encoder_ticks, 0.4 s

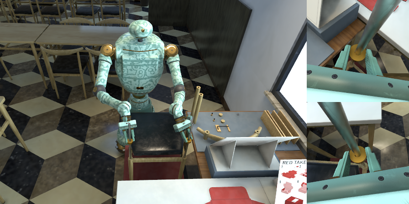R joints 58 16 -52 76 39 -70 -124, 694 -93 901, 73 15 -67, 20 -98 1, 34. L joints 52 12 -27 69 18 -87 -105, 711 283 904, 65 36 -67, 48 -88 0, 34. Torso joints 312. Base. Camera 1586 -83 1976, -76 11 -65, 10 99 5
2712,2227,1454,2914,2487,1252,633,34,2645,2189,1742,2837,2247,1055,854,34,312,0,0,2048

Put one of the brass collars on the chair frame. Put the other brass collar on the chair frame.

2668,2192,1401,2759,2371,1455,610,0,2632,2178,1665,2663,2152,1264,894,24,312,0,0,2048
